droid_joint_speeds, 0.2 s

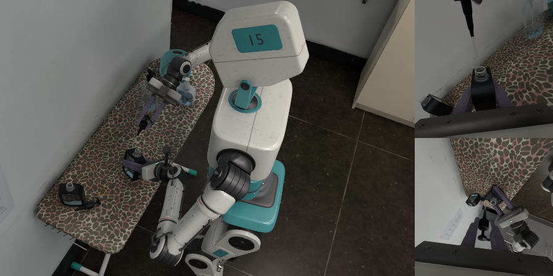R joints 47 63 -60 127 84 -39 -37, 418 -62 955, 29 78 -56, -95 15 -28, 29. L joints 29 31 -84 114 -29 -61 -127, 450 4 788, 82 -34 -46, -53 -76 -38, 45. Torso joints 361. Base. Camera 48 920 2207, 8 -62 -78, -96 -25 10

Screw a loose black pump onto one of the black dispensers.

[-0.09, 0.13, 0.16, -0.10, 0.89, -0.02, -0.02, 1.00, 0.01, -0.02, -0.01, 0.00, 0.03, -0.03, -0.05, 0.73, 0.000, 0.000, 0.000, 0.00]
